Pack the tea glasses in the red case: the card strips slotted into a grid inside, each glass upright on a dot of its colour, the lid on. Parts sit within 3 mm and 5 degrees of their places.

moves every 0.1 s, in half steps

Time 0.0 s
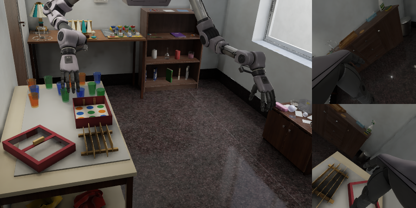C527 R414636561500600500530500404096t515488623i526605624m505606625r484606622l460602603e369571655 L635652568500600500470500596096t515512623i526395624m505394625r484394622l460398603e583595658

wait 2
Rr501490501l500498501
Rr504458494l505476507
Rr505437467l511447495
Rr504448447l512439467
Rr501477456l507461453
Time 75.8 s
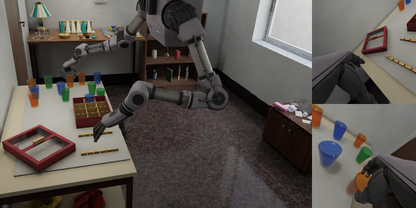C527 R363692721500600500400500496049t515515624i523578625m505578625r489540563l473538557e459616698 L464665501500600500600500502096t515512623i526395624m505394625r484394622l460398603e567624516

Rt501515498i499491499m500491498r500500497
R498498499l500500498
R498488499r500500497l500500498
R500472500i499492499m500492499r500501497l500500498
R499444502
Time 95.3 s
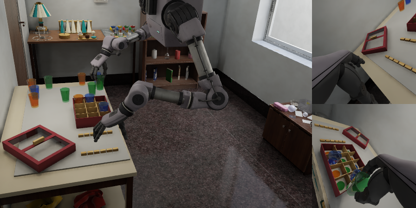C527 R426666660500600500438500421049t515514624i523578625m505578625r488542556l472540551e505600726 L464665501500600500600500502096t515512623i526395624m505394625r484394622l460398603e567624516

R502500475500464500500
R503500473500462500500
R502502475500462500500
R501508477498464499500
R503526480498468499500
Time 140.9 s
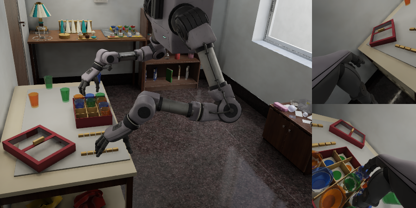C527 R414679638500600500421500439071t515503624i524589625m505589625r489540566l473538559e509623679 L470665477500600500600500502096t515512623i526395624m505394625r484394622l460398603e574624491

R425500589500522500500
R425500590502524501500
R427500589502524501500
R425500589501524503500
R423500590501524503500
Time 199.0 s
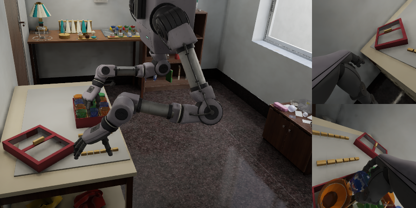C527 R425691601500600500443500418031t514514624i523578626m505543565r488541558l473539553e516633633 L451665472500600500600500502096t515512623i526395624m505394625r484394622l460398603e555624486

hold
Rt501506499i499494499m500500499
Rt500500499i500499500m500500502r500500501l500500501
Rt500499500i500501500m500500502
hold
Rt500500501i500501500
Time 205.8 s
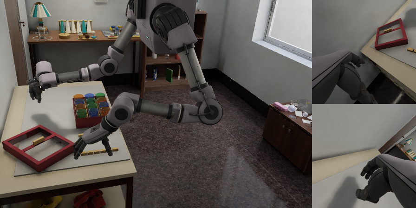C527 R348681608500600500430500571036t515521624i523573625m505572625r489540566l473538560e446627606 L451665472500600500600500502096t515512623i526395624m505394625r484394622l460398603e555624486

B497507507
B492520519
B486535532
B481548543
B478554549
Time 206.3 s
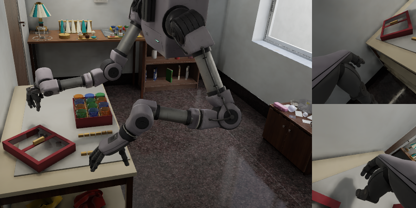C527 R356681579501600500423501564036t515521624i523573625m505573625r489540566l473538560e452627590 L472665454500600500599500511096t515512623i526395624m505394625r484394622l460398603e571624480

B477557552
B478554550
B481546543
B486534532
B492520518
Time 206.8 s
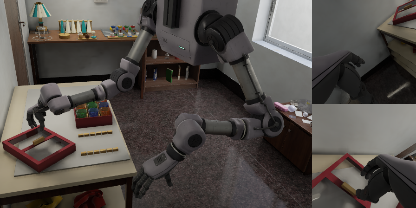C527 R375681536501600500414500552037t515521624i523573625m505573625r489540566l473538560e469627559 L508665430500600500597500526096t515512623i526395624m505394625r484394622l460398603e603624469

hold
hold
hold
hold
hold
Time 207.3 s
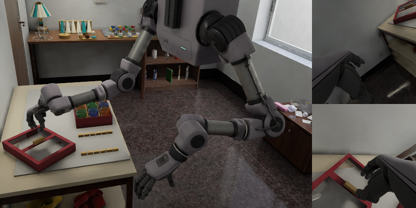C527 R375681535501600500414500551037t515521624i523573625m505573625r489540566l473538560e470627558 L508665430500600500596500526096t515512623i526395624m505394625r484394622l460398603e605624469

hold
hold
R501510498t500503500i500497500m500497500
R499522497t500505500i500496500m500496500
R498540495i500495500m500495500
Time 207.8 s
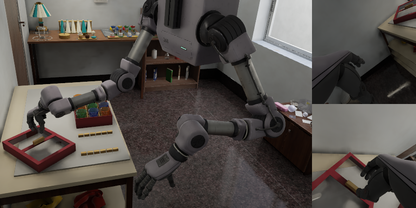C527 R375684535501600500414500551030t515525624i523570625m505569625r489540566l473538560e469626557 L508665430500600500596500527096t515512623i526395624m505394625r484394622l460398603e605624469

R496552494t500504500i500495500m500495500
R498554495t500503500i500496500m500496500
R499546497t500503500i500495500m500495500
R500536500t500504500i500495500m500495500
R500526500t500504500i500495500m500495500
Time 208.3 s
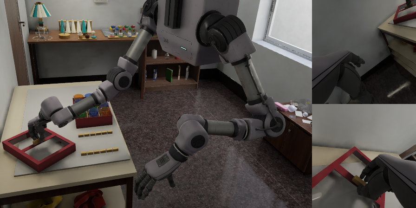C527 R374696534501600500414500551018t515530624i522562625m505562625r489540566l473538560e466624556 L508665430500600500596500527096t515512623i526395624m505394625r484394622l460398603e605624469

R500514500499498502500t500504500i500495500m500495500
Rt500504500i500495500m500495500
R502502501500500500500t500504500i500495500m500495500
R501500498t500504500i500499500m500495500
Rt500506498i500496498m500497498l500500499
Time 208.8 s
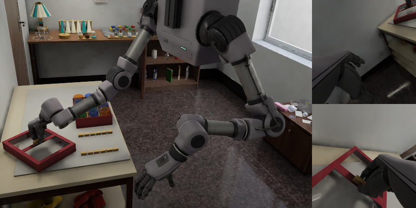C527 R374697534500600500414500551009t515533625i521558626m505556626r489540566l473538560e465624556 L508665430500600500596500527096t515512623i526395624m505394625r484394622l460398603e605624469

Rt502521492i499489496m500491495r500500498l500500497
Rt504533484i499482492m500485491r500500497
Rt505536481i498481491m500483490r500500497
Ri498480491m500482490r500500497l500500498
Rr500500497l500500498
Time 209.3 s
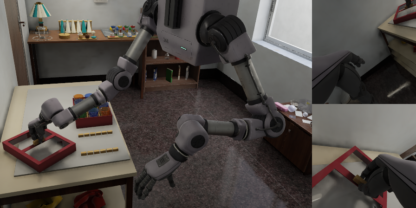C527 R374697534500600500414500551006t515536624i521557625m505556625r489540562l473538556e466624556 L508665430500600500596500527096t515512623i526395624m505394625r484394622l460398603e605624469

Rr500500497l500500498
Rr500500497l500500498
hold
R500498500r500501497l500501498
R500488500
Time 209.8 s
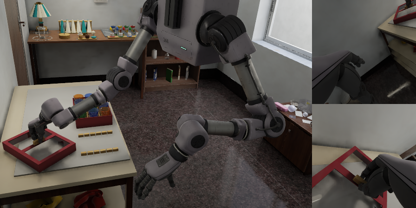C527 R374696534500600500414500551006t515536623i521557625m505556625r488541558l473538553e466624556 L508665430500600500596500527096t515512623i526395624m505394625r484394622l460398603e605624469

R500474500
R500448500r500501499l500501498
R497422501
R497402501
R501400509500502500500r500501499l500501499
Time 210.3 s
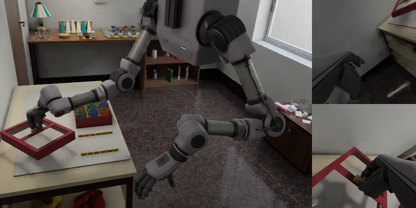C527 R374679534500600500414500551006t515536623i521557625m505556625r488542556l472539551e469626557 L508665430500600500596500527096t515512623i526395624m505394625r484394622l460398603e605624469

R512418538500510500500
R522448573503518499500
R530480599503524499500
R531494606500526500500
R531500608500526500500
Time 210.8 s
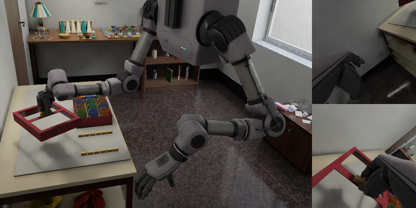C527 R380669555500600500424500565006t515536623i521557625m505556625r488543556l472540551e474631568 L508665430500600500596500526096t515512623i526395624m505394625r484394622l460398603e605624469

R531500608501526498500
R531500608503526499500
R531500606502526501500
R533500607500528500500
R531500606501526498500
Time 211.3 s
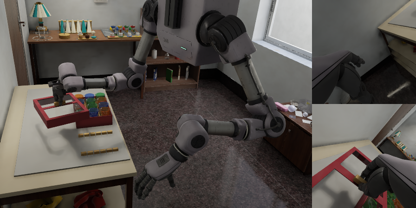C527 R389670582500600500442500581006t515536623i521557625m505556625r488543556l472540551e479635589 L508665430500600500596500526096t515512623i526395624m505394625r484394622l460398603e605624469

R529498607501526498500
R530498603502526501500
R530498599502524501500
R526500585501520498500
R517500561501516498500
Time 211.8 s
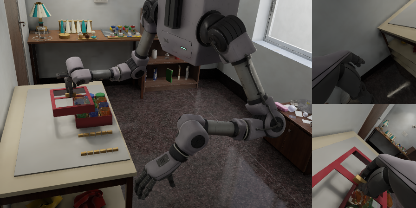C527 R396670607500600500460500591006t515536623i521557625m505556625r488543556l472540551e482631614 L508665430500600500596500526096t515512623i526395624m505394625r484394622l460398603e605624469

R512500540500510500500
R505500516500504500500t506534483i498479491
hold
hold
hold
B499499500
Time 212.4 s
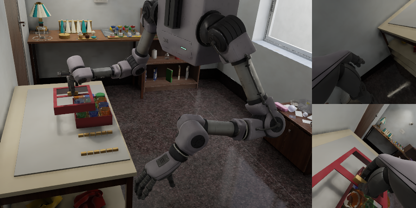C527 R397670610500600500462500593006t515536624i521557626m505556625r488543556l472540551e482629620 L508665430500600500596500527096t515512623i526395624m505394625r484394622l460398603e605624469

B491500500
B475500500
B459500500
B451500499
B452500499
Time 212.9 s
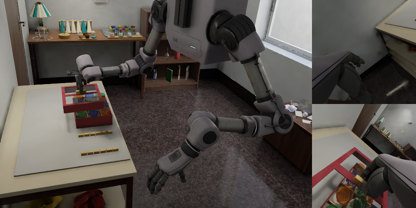C527 R409670618500600501462500593006t515536624i521557626m505556625r488543556l472540551e494629627 L521666437500600500596500526096t515512623i526395624m505394625r484394622l460398603e617624477

B461500500
B476500500
hold
hold
hold
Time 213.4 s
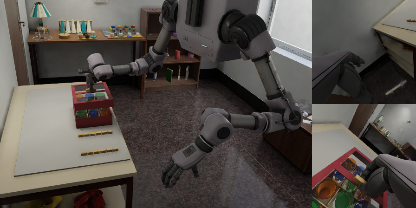C527 R418670624500600500462500593006t515536624i521557626m505556625r488543556l472540551e504629633 L529665443500600500596500526096t515512623i526395624m505394625r484394622l460398603e627624482

hold
hold
hold
hold
hold
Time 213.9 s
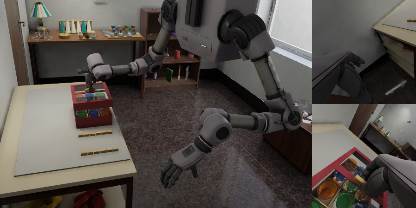C527 R418670624500600500462500593006t515536624i521557626m505556625r488543556l472540551e503629633 L529665443500600500596500526096t515512623i526395624m505394625r484394622l460398603e626624482

R502504501501500503500
R503508499502500505500
R505520498504500506500
R505528498505500504500
R503536499
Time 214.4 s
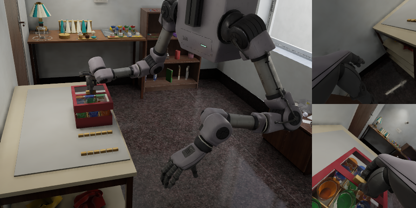C527 R419673624497600503463496593006t515536624i521557626m505556625r488543556l472540551e506631630 L529665443500600500596500526096t515512623i526395624m505394625r484394622l460398603e627624482

R500536500
R500530500499500502500
R500522500
hold
R500504500
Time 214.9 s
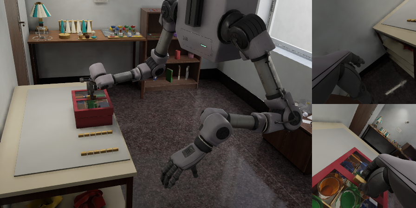C527 R419680624496600503463495593006t515536624i521557626m505556625r488543556l472540551e508632628 L529665443500600500596500526096t515512623i526395624m505394625r484394622l460398603e627624482

hold
hold
hold
R502502501
R503506499499500502500
R503510499
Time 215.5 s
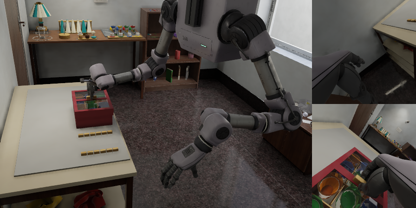C527 R419681623495600503463495593006t515536624i521557626m505556625r488543556l472540551e508632628 L529665443500600500596500526096t515512623i526395624m505394625r484394622l460398603e627624482

R500510500
R498510499
R498510499
R500512500
R500512500
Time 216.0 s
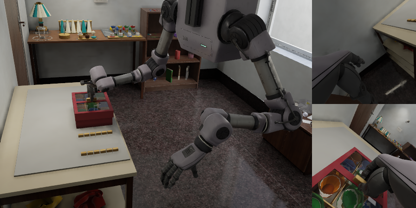C527 R419684623495600503463495593006t515536624i521557626m505556625r488543556l472540551e509632627 L529665443500600500596500526096t515512623i526395624m505394625r484394622l460398603e627624482

R500510500
Ri498479490
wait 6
R500502500t503522492i499487495m500489495
R500504500t500504499i500498499m500498499
Rt500499500i500501500m500501500
hold
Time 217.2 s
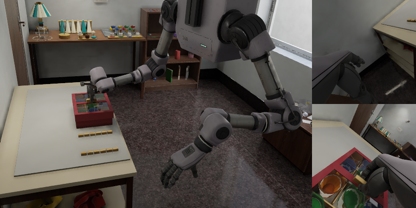C527 R419685623495600503463495593009t515534624i521558626m505557625r488543556l472540551e509633626 L529665443500600500596500526096t515512623i526395624m505394625r484394622l460398603e627624482

Ri500501500m500501500
Rt500500499i500501500m500501500
Rt500497500i500504500m500504500
R501500498t500492500i501509500m500509500r500498504l500499503
R500490500t500489501i501510500m500511500r500497506l501498505
R500474500499498502500t500489500i501510499m500511500r500498508l501498506
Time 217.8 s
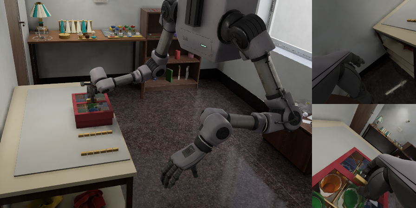C527 R419685623495600503463495593025t515527624i522567626m505566625r488541559l473539553e509633626 L529665443500600500596500526096t515512623i526395624m505394625r484394622l460398603e627624482

R498456499t500490500i501510499m500511500l500499505
R494440498498494499500t500491500i501510500m500510500r500500504l500499504
R484432492499484497500
R477430488499474496500r500500502
R472436482500468494500
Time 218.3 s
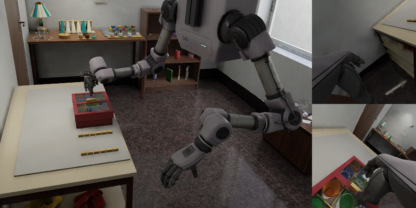C527 R417671622496600502453497588049t515515624i523579625m505579625r489540565l473537559e506630632 L529665443500600500596500526096t515512623i526395624m505394625r484394622l460398603e627624482

R470444481498464493500
R470452483498466495500
R475460487499470497500
R482472490499480497500
R490482492499488497500
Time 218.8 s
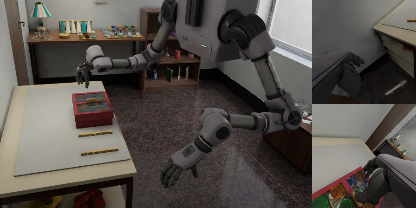C527 R410659618500600500431500572050t515514624i523579625m505579625r489540566l473537559e500626637 L529665443500600500596500526096t515512623i526395624m505394625r484394622l460398603e627624482

R495492496
R498498499500498500500
R500500500
hold
hold
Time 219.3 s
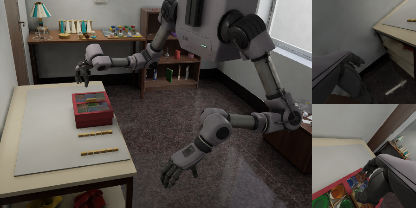C527 R410658617500600500429500571050t515514624i523579625m505579625r489540566l473537559e499625638 L529665443500600500596500526096t515512623i526395624m505394625r484394622l460398603e627624482

hold
hold
hold
hold
hold
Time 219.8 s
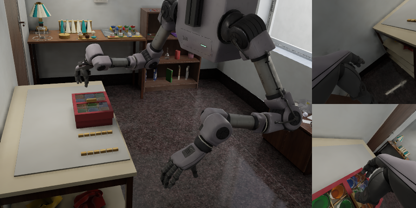C527 R410658617500600500429500571050t515514624i523579625m505579625r489540566l473537559e499625638 L529665443500600500596500526096t515512623i526395624m505394625r484394622l460398603e627624482

done
